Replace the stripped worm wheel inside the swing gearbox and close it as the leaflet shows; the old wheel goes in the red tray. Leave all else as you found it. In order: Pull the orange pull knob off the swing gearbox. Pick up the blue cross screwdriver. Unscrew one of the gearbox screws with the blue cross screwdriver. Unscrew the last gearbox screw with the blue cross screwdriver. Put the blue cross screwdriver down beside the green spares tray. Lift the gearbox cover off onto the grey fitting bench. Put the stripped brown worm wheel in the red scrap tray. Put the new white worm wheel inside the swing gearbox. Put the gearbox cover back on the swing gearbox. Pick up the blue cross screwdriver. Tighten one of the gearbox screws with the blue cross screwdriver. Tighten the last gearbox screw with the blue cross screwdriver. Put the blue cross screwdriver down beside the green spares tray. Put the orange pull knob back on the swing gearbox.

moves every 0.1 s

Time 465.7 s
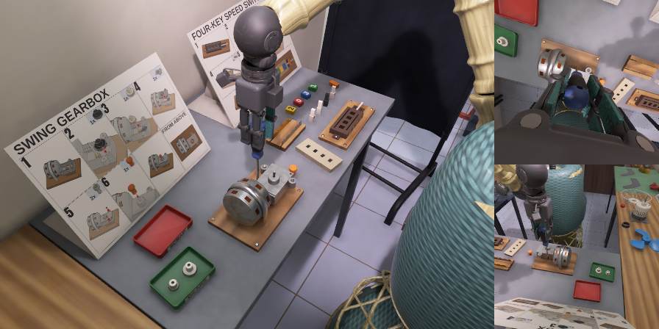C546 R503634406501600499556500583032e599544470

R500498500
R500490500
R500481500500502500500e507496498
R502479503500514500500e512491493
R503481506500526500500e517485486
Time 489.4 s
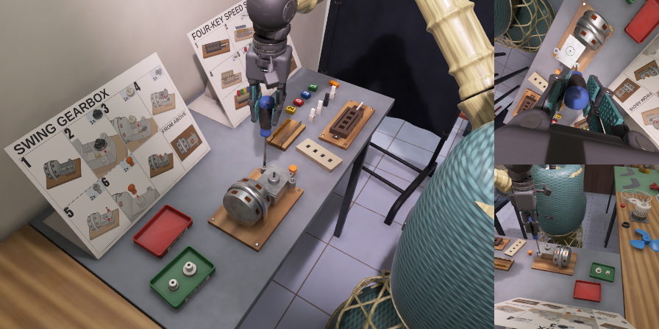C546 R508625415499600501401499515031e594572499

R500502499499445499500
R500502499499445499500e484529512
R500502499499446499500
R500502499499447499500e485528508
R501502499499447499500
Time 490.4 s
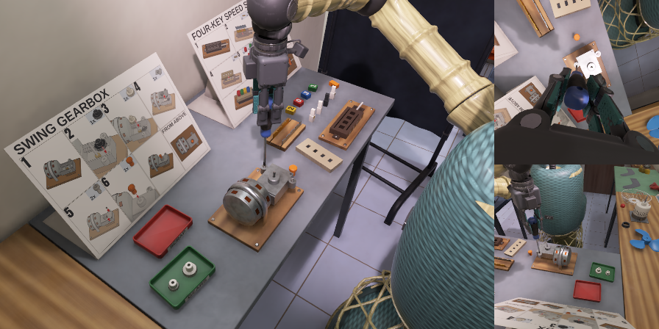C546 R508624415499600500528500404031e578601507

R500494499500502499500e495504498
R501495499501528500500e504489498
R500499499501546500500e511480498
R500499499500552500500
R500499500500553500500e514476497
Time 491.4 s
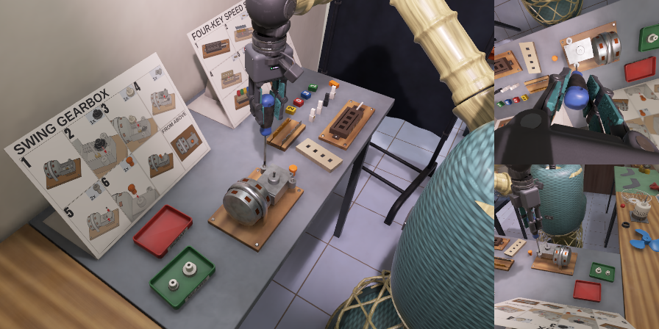C546 R508623415500600500404500472031e589581502

R501499500500555500500e515475490
R500499500501555500500e515474489
R500499499501555500500
R500499499500555500500e516472484
R500499500500555501500e516473484
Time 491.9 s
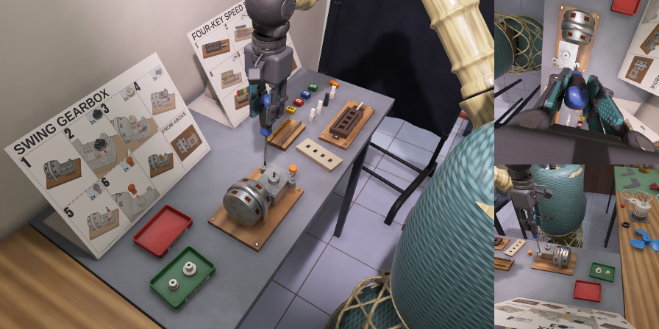C546 R508623414500600500429500570031e597566495

R500499501501555500500e515472481
R501499500501556500500e515471478
R500499499501558500500
R500499499500558501500e516469472
R500499499500558501500
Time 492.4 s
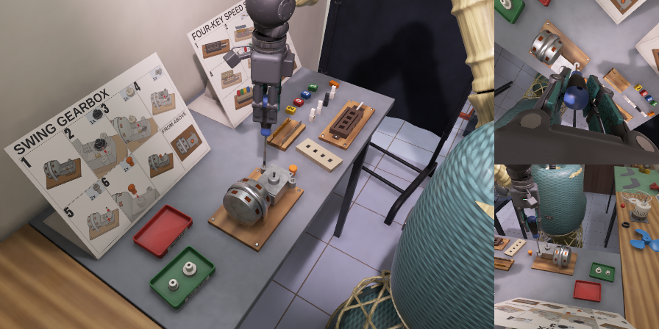C546 R508623414500600500529500596031e606549482

R500499500501558500500e515471466
R500498500501557500500
R500499499500557500500e514472460
R500499499500558500500e513473457
R500499500501558500500e512475453
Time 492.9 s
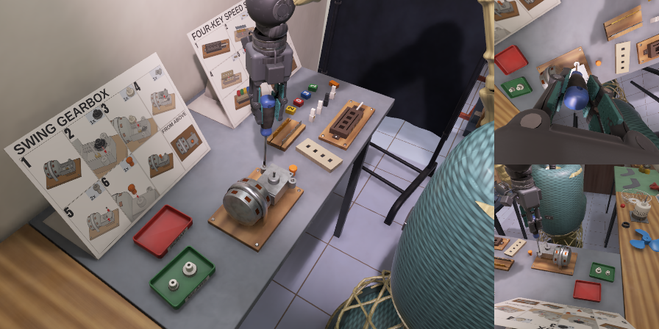C546 R508624414500600499599500516031e613534460

R500499500501548500500
R500499500501526501500
hold
hold
hold
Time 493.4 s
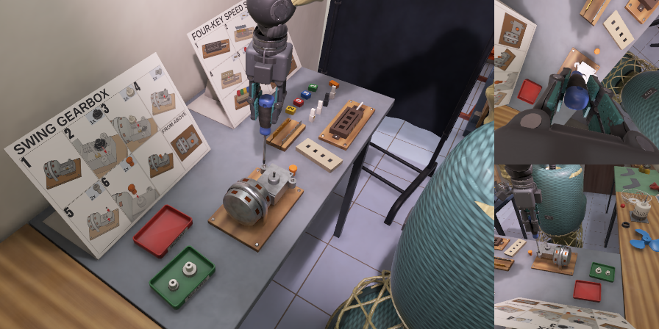C546 R508623414499600500596501471031e616528448

R501500498
R501501498
R501504499
R500505500500496499500
R500504500499475499500e493512527
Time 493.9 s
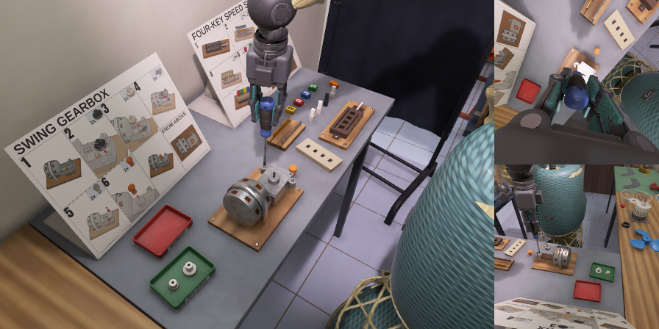C546 R508625414500600500596500474031e616528449

R501503500499453499500e490522547
R501503501498444499500e488528553
R501503501498442499500e486530551
R500502500499442499500e485531546
R500502500499441499500
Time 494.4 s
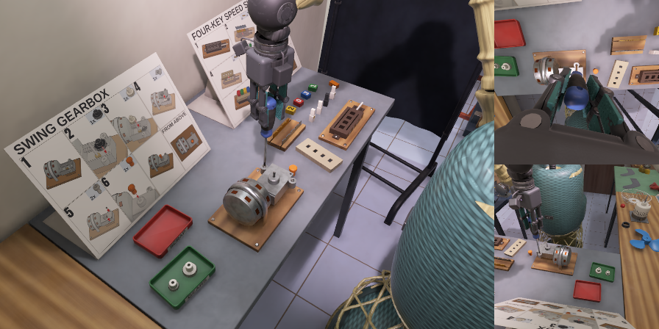C546 R508625414499600501574500568031e610541473

R500502501499441499500e484533539
R501502501499442499500
R500502501498442499500e483535532
R500502500499442499500e482536529
R500502500499443499500
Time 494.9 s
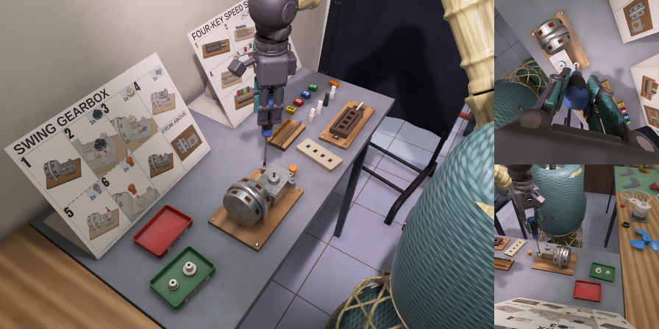C546 R508625414499600501472499596031e601559490

R500502500499444499500e483532522
R500502500499444499500
R499502500499444498500e482532518
R500502500499445499500
R500502499499445499500e483531514
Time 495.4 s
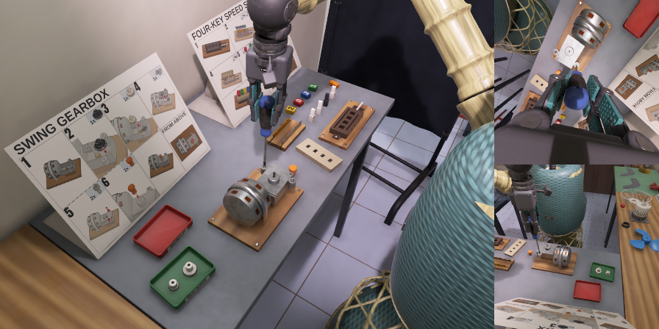C546 R508624415499600501403499522031e593574499

R500502499499444499500
R500502499499444498500e483530511
R500502499499445498500
R501502499499446498500e484529508
R501502499499447499500
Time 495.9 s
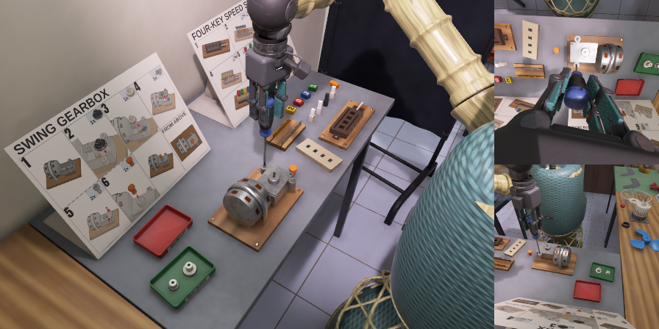C546 R508624415499600501432500426031e585589505

R501502500499447498500e484528505
R501502500499447498500
R500502500500447498500e485527503
R501501500500451499500
R500498500500469499500
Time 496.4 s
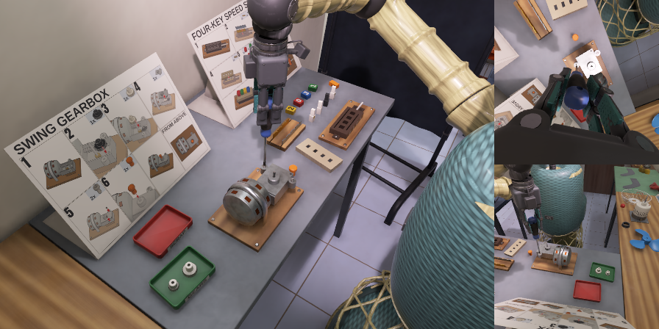C546 R508624415499600500524500403031e578602507

R500494500500492499500e503490498
R501494499501514499500e512473496
R501497499501528500500e514474497
R500499500500534500500
R499500501500540500500e512481497
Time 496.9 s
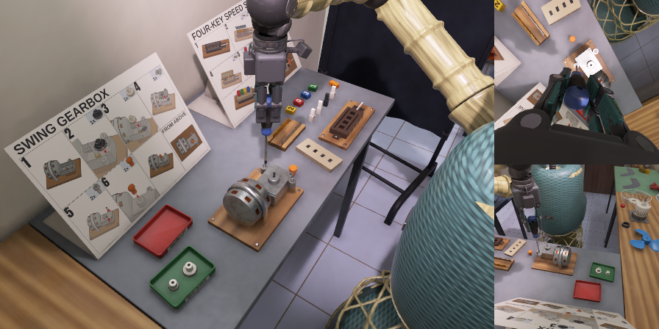C546 R508623415500600500498500400031e582593505

R500499500500548501500e513478496
R500499499501552501500
R500499500500554500500e515474492
R500499500500555500500e514476492
R500499500501555500500
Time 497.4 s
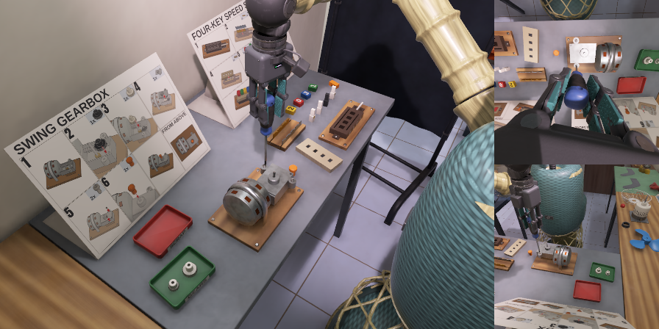C546 R508623415500600500415500447031e590579502

R501499499501555500500e515472488
R500499499501555500500
R500500501500555500500e516473486
R500499500500555501500e516474485
R500499500501555501500
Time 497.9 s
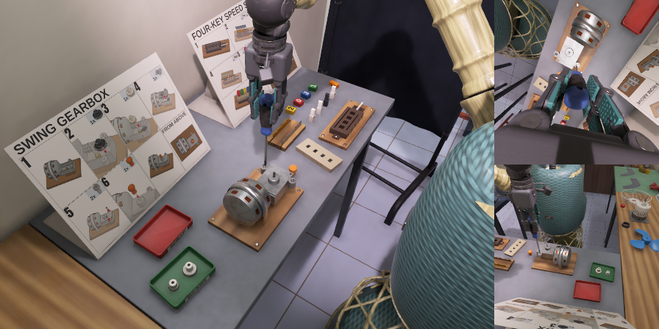C546 R508623415500600499412500548031e598564494

R500499500501556500500e516471478
R501498499501557500500
R501499499500558500500e516470474
R500499499500557500500e514473474
R500499500501551500500e510480480
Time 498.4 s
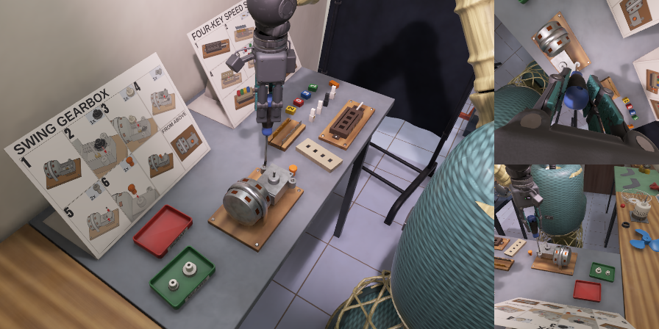C546 R508623414500600499502501600031e607548480

R500499500501545500500
R500499500500546500500e511479474
R500499499501552500500e513476467
R500500499501556500500
R500499499501557500500e513473454
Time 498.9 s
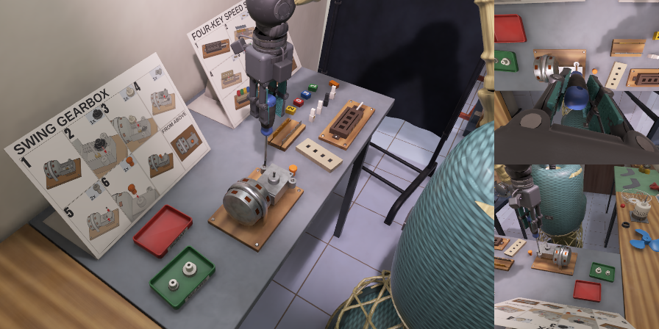C546 R508623414501600500584500555031e613535463

R500498499501557500500
R500499500501558501500e511477448
R500499500501547501500
R500499500500523500500
hold
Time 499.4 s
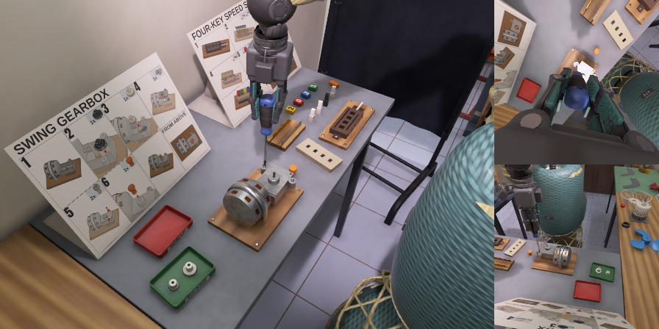C546 R508623414500600500596500471031e618525441

R500500501500500500500
hold
R500500499e499501503
R499501500e498503508
R499503501e497504511
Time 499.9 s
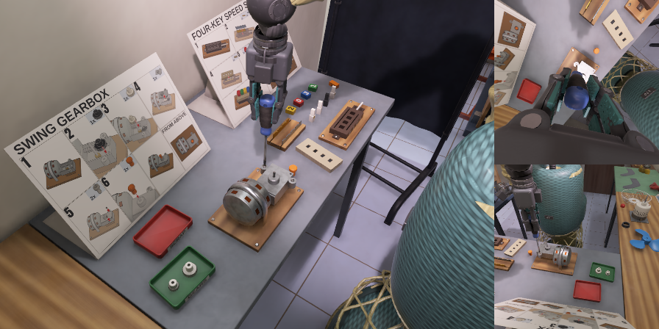C546 R508623414500600500596500471031e617526443

R500504500e496505513
R500505499500489500500e495509521
R500503500500466500500e493516537
R500503500499448500500e490523549
R500503501499442500500e488527553
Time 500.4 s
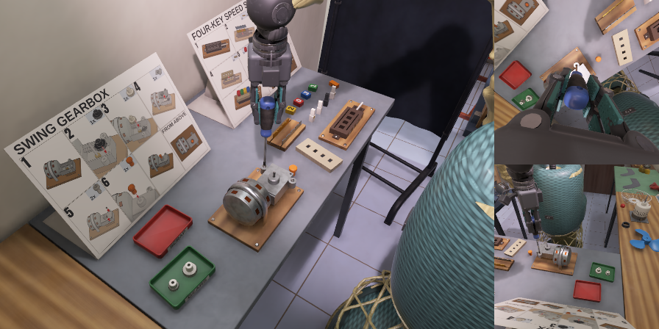C546 R508625414500600501599500516031e614532458

R500502501499441500500
R500502500499442499500e486530544
R500502500499445499500
R500502501499451499500
R501502500499455499500
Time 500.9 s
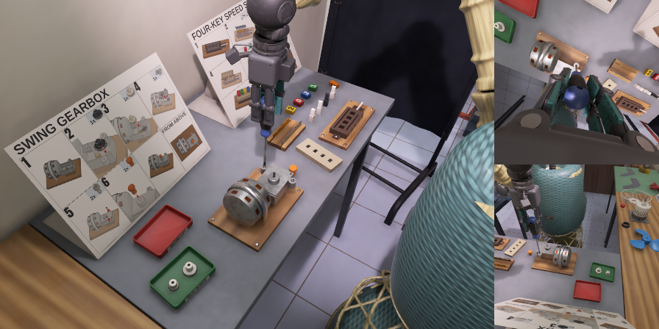C546 R508624414499600500535500594031e607547479

R501502500499452499500
R500502500499446499500e485528526
R500502500499443499500e483532527
R500502501499444499500e483532524
R500502500500445499500e483531521
